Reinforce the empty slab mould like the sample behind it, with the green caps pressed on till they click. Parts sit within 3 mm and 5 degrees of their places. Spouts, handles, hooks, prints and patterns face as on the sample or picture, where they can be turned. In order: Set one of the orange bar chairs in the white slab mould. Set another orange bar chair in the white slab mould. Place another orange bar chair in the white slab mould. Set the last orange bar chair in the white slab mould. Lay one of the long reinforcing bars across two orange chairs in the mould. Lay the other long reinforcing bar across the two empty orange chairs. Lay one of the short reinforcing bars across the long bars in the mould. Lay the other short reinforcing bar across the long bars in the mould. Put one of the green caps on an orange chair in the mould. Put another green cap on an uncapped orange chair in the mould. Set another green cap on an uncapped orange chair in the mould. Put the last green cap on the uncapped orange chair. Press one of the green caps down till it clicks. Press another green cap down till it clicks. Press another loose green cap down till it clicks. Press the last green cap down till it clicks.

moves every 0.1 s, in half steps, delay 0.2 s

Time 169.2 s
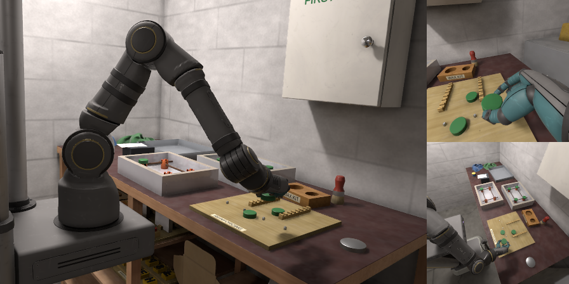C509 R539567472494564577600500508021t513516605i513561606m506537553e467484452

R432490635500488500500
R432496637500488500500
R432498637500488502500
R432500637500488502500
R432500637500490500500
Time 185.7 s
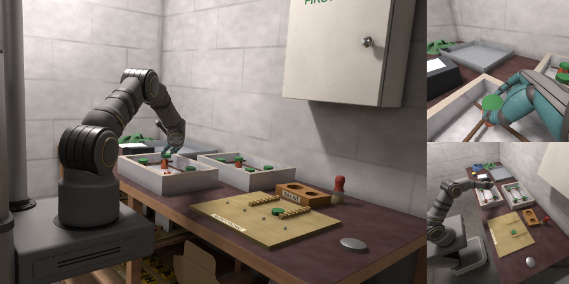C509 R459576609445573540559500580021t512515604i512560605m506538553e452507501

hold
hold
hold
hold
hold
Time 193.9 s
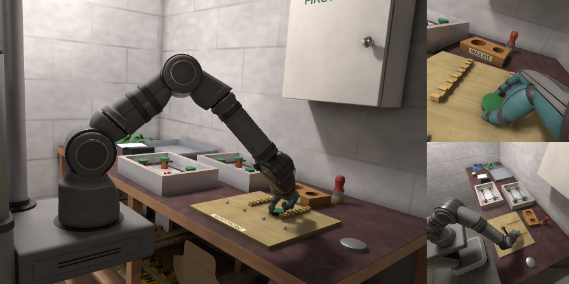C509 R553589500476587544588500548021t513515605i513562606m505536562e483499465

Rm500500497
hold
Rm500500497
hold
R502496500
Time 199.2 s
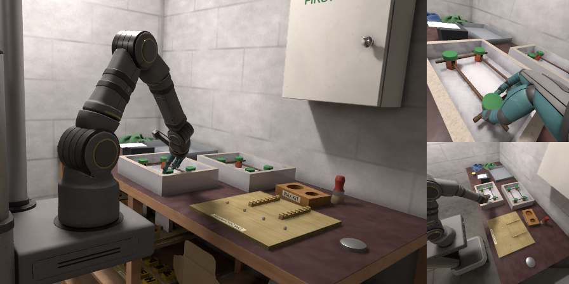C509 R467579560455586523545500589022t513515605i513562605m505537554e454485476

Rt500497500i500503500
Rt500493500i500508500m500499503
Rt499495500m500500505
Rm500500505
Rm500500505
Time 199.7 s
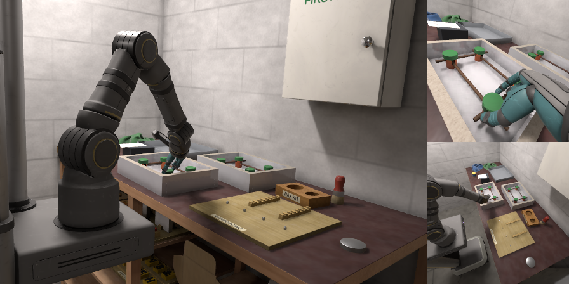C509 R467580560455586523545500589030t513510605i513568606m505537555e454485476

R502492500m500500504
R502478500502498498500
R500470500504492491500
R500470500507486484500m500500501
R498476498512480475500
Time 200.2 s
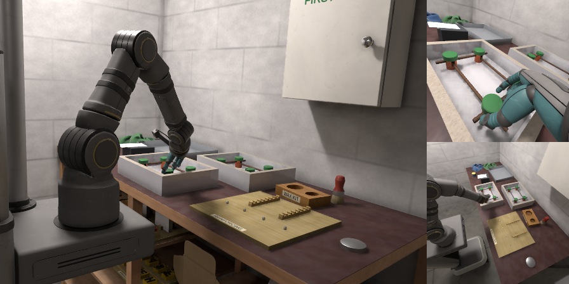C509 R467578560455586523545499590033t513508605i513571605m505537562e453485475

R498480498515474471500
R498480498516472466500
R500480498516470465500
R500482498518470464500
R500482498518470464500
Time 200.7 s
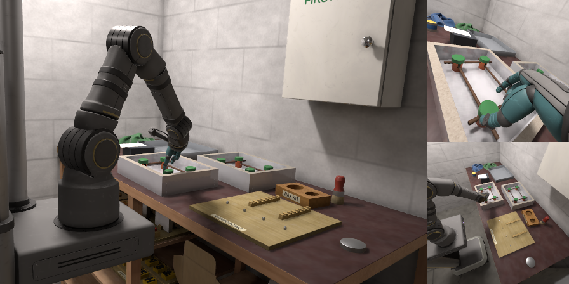C509 R467574560467591524529485594033t513508605i513571605m505537562e451483472

R500482498516470466500
R500482498515472469500
R500484498513476473500
R501486496510482480500
R503490495508488486500
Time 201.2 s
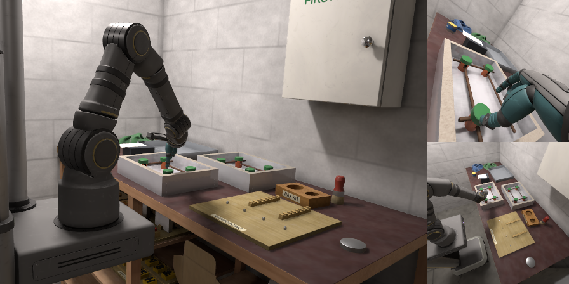C509 R467570560484594530505471595033t513508605i513571605m505537562e450482470

hold
R502496500
hold
hold
hold
hold
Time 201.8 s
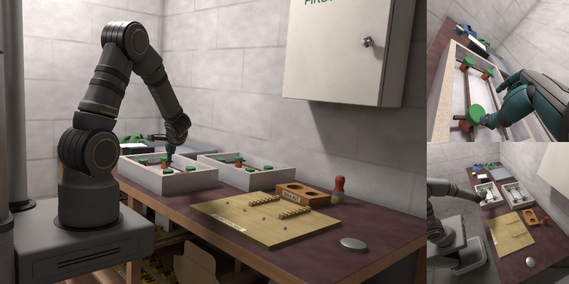C509 R467569560489594533496467594033t513508605i513571605m505537562e449481469

Rt514506501i501508499m500500505
Rt536526494i503524494m499509527
Rt545546481i505536487m497545543
Rt531559466i507535483m498582524
Rt502558461i507524485m500582495
Rt487540472i505512490
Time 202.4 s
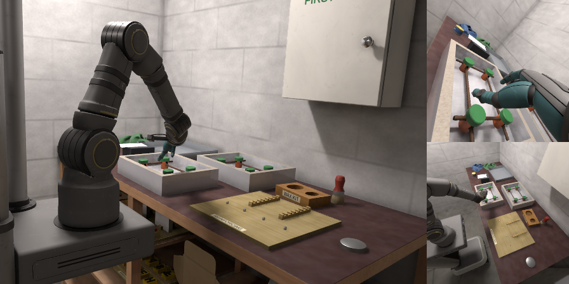C509 R467569560489594533496467594029t555538596i516599598m504559601e449481469

Rt488519486i502507494m501512492
Rt494503500i498495505m500495504
Rt497488509i493469520m499460517
Rt491476512i492441523m500425499
Rt481465507i495434512m501426472
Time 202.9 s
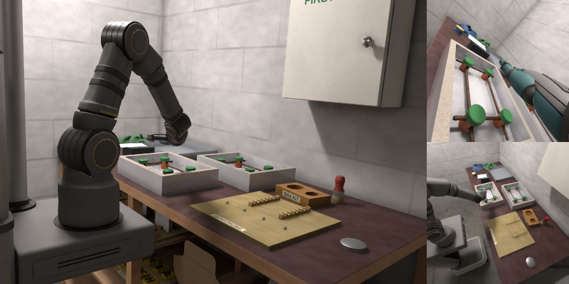C509 R467569560489594533496467594019t550585564i520614588m504619594e449481469

Rt474463497i499455502m502453460
hold
hold
Rt494493498i500497499m500499495
R502502498t496497498i500496499
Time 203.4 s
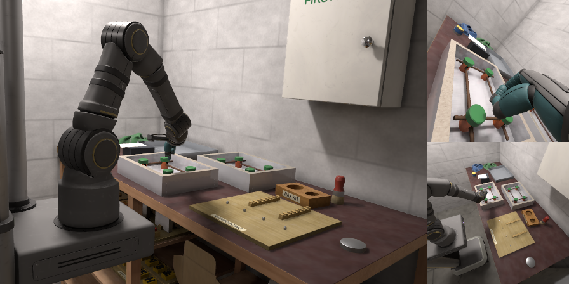C509 R467569560489594533496467594000t523542570i514546606m505537567e449481469

R502510498500496500500
R504520497500492500500i501497499m500500499
R504532497500488500500
R504538497498486500500i500499500
R502538498498488500500i500499500
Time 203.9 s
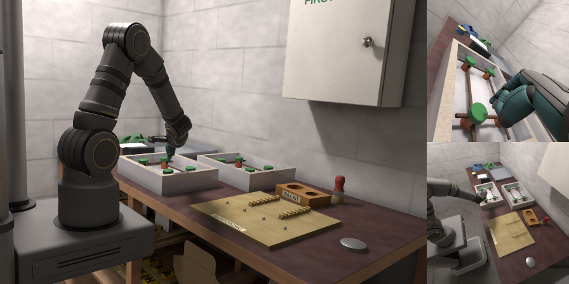C509 R467571560488594532494467594000t518538567i515541605m505537563e450482470

R502530498
R500522498500496500500i500499500
R500518500
R500516500i500501500
R500516498
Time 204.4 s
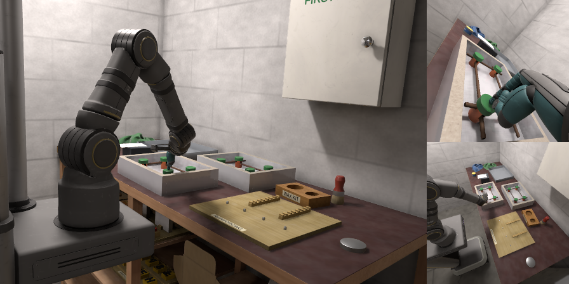C509 R468577559486594531488467594000t517538567i515540604m505537563e454484474

R500520498
R500522498i500501500
R500524500
hold
R500526500
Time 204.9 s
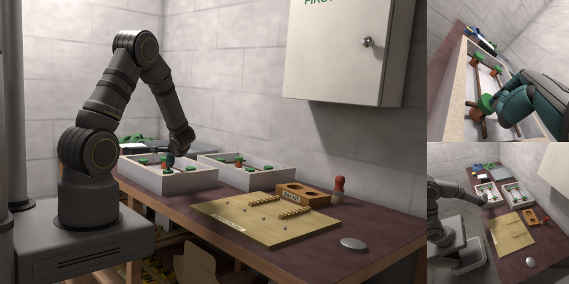C509 R467578559486594532487466593000t517537567i515539604m505537563e454485475

R500524500
R500516500
R500508500
R502494500i499501500
R502482500
R502470500
R502464500
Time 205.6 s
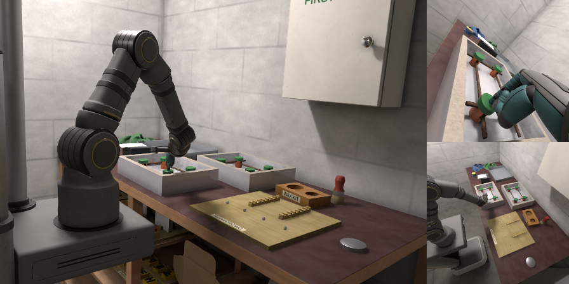C509 R467577559486594532487467593000t517537567i515539604m505537563e454485475

R502472500i500501500
hold
Ri500501500
Ri500501500
Ri500501500
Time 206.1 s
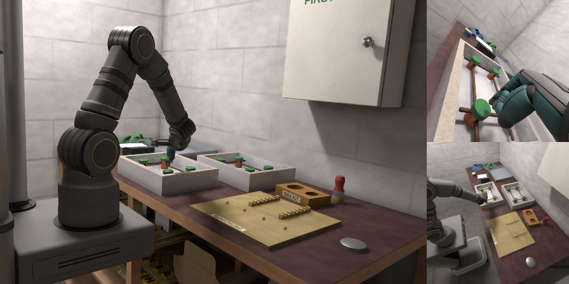C509 R468573559486594531487467594000t517537567i515538604m505537563e452483472

Ri500501500
R507500505500502500500i499500500
R521500516500504500500i499500500
R543498535500512500500i500501501
R567498553500520500500i500502501
R581502564502526500500
R585510565502524500500
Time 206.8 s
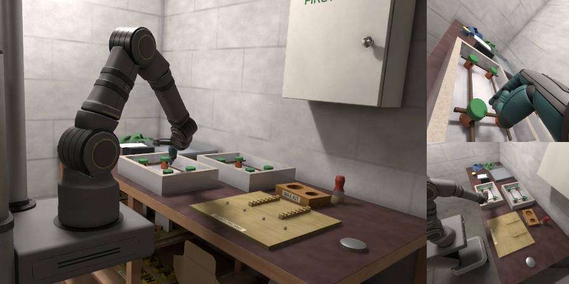C509 R470572561487594531489467594000t517537567i515538604m505537563e453484473

R571520556502520500500
R550526538
R528528519
R511524506
R504520499
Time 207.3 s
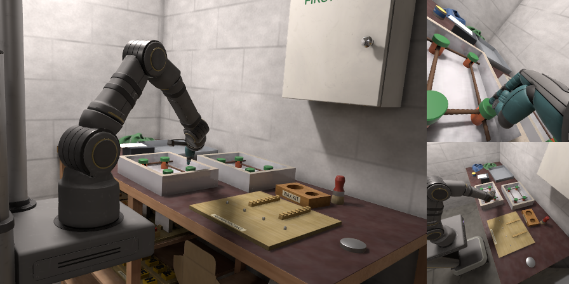C509 R484575573491594533503467594000t517537567i515540605m505537563e459490481

R502516498
R500522498
R500524498
R500526498i499500500
R500528500
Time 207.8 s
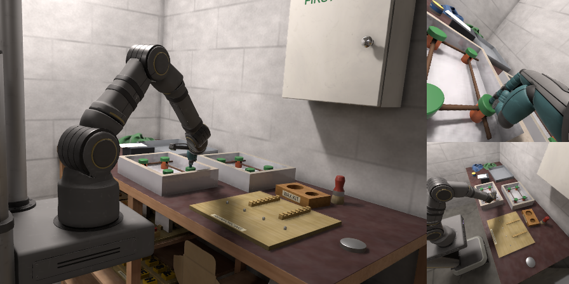C509 R486577574492594534504466594000t517537567i515540605m505537563e461492483

R502530500
hold
R502526500
R502514502
R504502501
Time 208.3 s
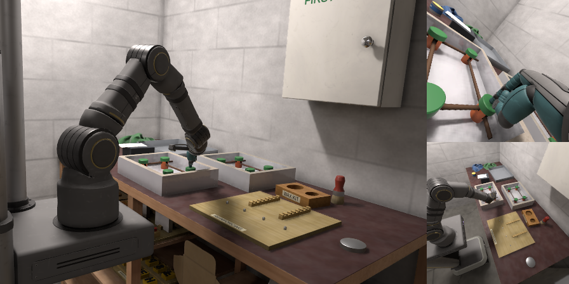C509 R485578574492593535503465594000t517537567i514541605m505537563e461492483

R504488501i500498499
R504476501
R502466500
R500468500
R500480498i500501501
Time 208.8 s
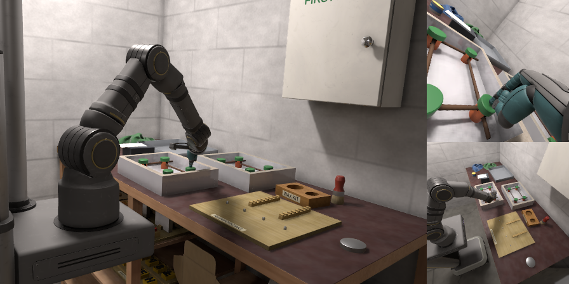C509 R486577574492594534504467594000t517537567i515539604m505537563e460492482

R502490500
hold
hold
hold
R490500512
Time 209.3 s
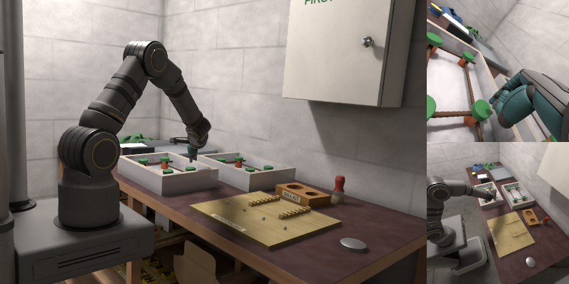C509 R486573574492594533504467594000t517537567i515541605m505537563e459490481

R477500529
R457498553
R442498572
R427498591
R417498603
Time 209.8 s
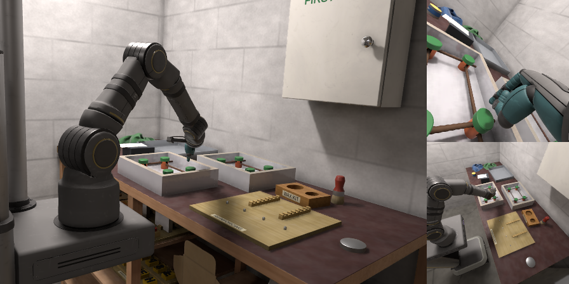C509 R482572579492594533504467594000t517537567i515540605m505537563e459491482

R413498610500500502500
R413498610
R421504598
R432512584
R456522557
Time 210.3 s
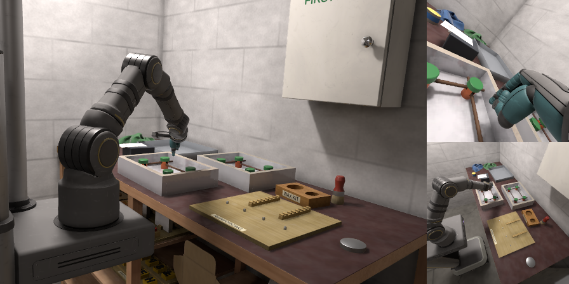C509 R466573599491594533504467594000t517537567i515540605m505537563e455497492

R474526533
R492526514
R497522505
R500520500500500500500
R500522498
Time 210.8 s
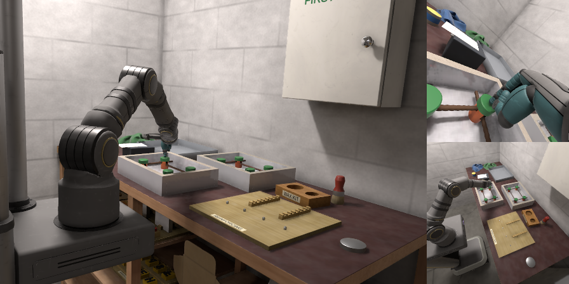C509 R458577609491594533504467594000t517537567i515540605m505537563e451505500

R500526498
R500532498
R500534498
R500536498
hold
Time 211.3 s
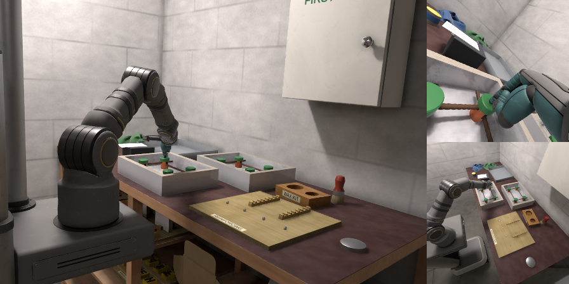C509 R458577609491593535504465594000t517537567i515541605m505537563e453506500

hold
R500524502i500498499
R503512504i500497499
R503496504
R503482504
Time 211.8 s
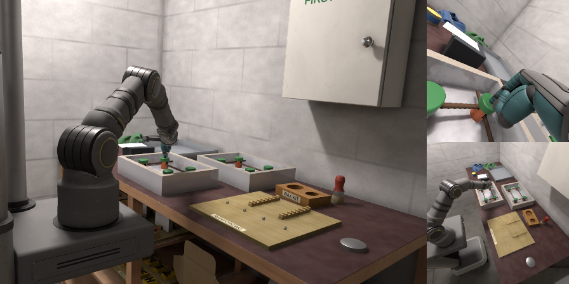C509 R458577608491593535504465594000t517537567i514542605m505537563e453506500

R502472502i500498499
R502464500
R502470498i500501500
hold
hold
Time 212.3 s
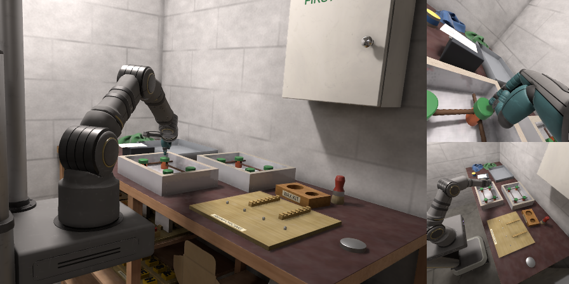C509 R458574609491594533504467594000t517537567i515538604m505537563e450504500

hold
hold
R488498488
R471498475
R452498460
R440498448
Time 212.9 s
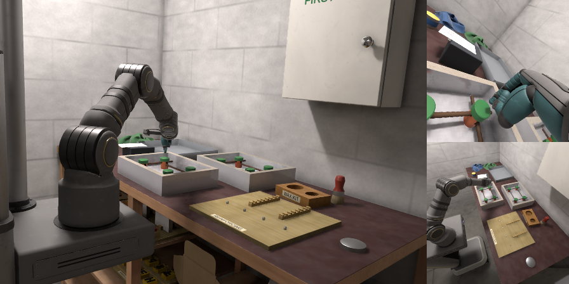C509 R458572609491594533504467594000t517537567i515540604m505537563e449503499

R430502442
R426508439500500498500
R430516442
R451522456
R473526473
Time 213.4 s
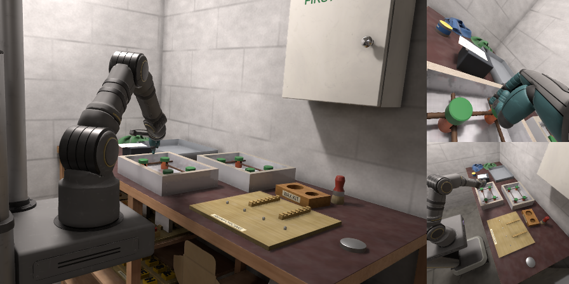C509 R446573600491594533504467594000t517537567i515540604m505537563e444495494

R492526487
R497522494
R502520498
R502520498i499503501
R502524498i499503501
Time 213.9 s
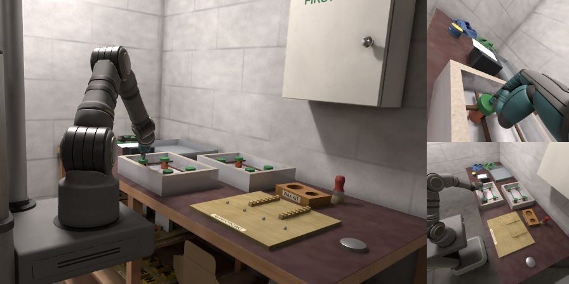C509 R439577594492594534504467594000t517537567i515540604m505537563e434494493

R500528498
R500530500
R500532500
hold
R502530502
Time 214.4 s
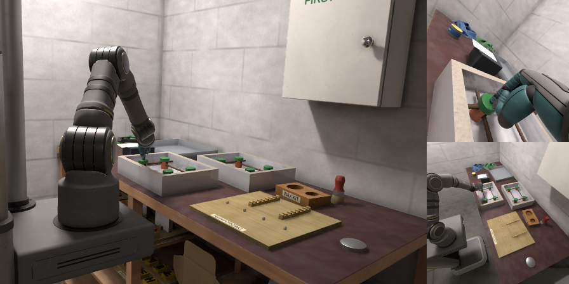C509 R439577594492593535504465594000t517537567i514542605m505537563e434494493

R503518504i500501500
R503506504
R503492504
R503476504i501496499
R502456502
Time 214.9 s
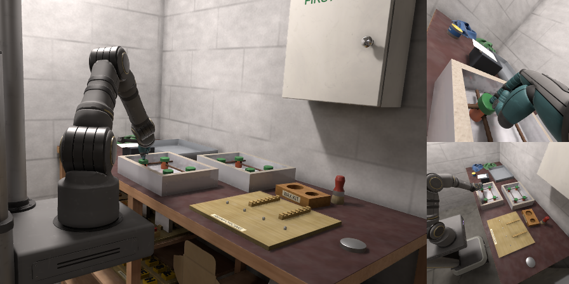C509 R439577594492594534504466594000t517537567i514542605m505537563e434494493

R502440502i500498500
R502436500
R502446500
R502464500
hold
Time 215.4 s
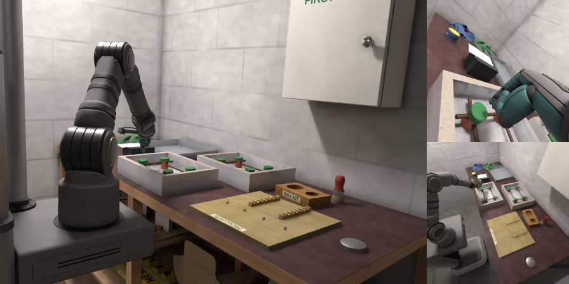C509 R439569594492594533504467594000t517537567i515540605m505537563e438491489

R502492498
hold
hold
hold
R502500500t500500504i499505502m500500501
Rt499497518i499518504m500502513
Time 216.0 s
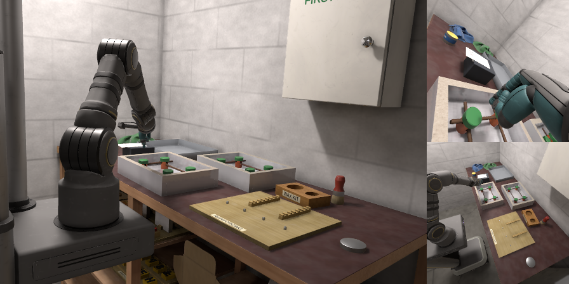C509 R439565594492594533504467594000t517537567i514540604m505537563e441489487

Rt497481533i499533503m499514531
Rt496461532i502538500m498540539
Rt497458519i503532497m499549528
Rt498469505i502521496m500540511
Rt499484499i503512497
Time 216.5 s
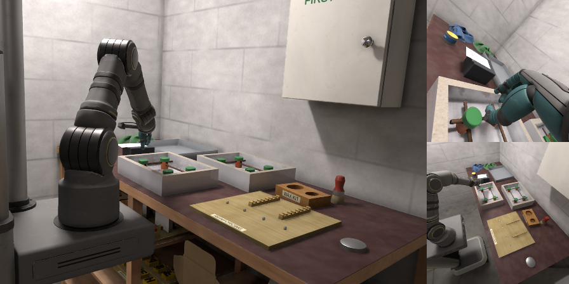C509 R439566594492594533504467594040t514513603i514573608m503559601e441489487

hold
Rt500497499
Rt500503500i500499500m500498500
R502488498t500508501i500495501m500494500
R501472496t500508501i500495501
R502448487i500493500m500494500
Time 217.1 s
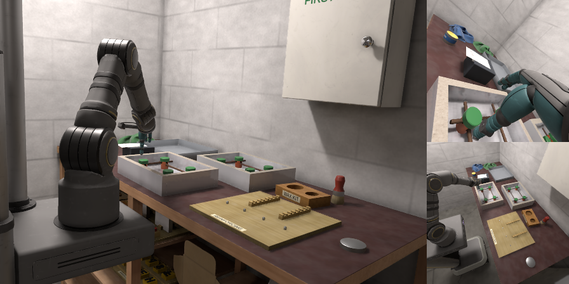C509 R439566594492594533504467594081t513491603i518589604m504589605e440489487

R502428475t500503500i500497500m500499500
R502422455t500507501i500496501m500498501
R502428433t500502500i500498500m500499500
R498450425t500499500i500499500m500497500
R497472429m500498500
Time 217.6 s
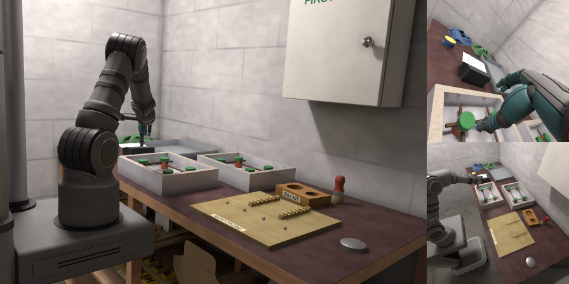C509 R439557591492594533504467594069t513500605i518581605m504582605e448486481

R497490450
hold
hold
hold
hold
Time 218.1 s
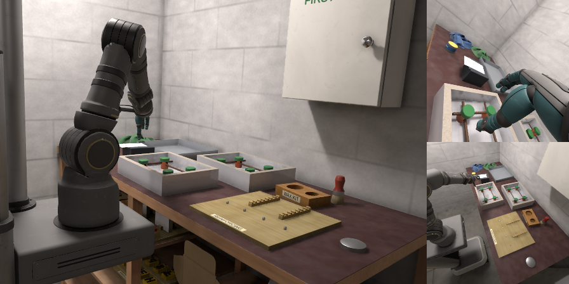C509 R439550579492594534504467594068t513500605i518580605m504580605e448481468

hold
hold
hold
hold
hold
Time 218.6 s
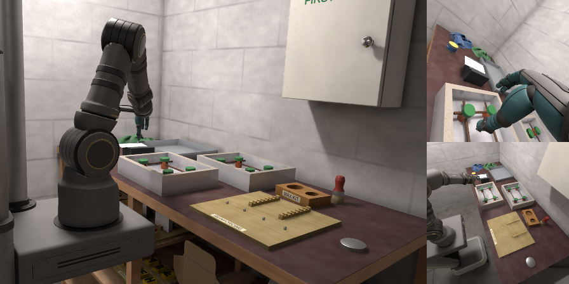C509 R439550579492594533504467594068t513500605i518580605m504580605e449481468

hold
hold
hold
hold
hold
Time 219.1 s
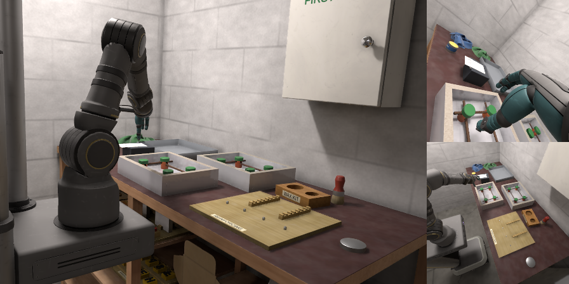C509 R439550579492594533504467594068t513500605i518580605m504580605e449481468

done
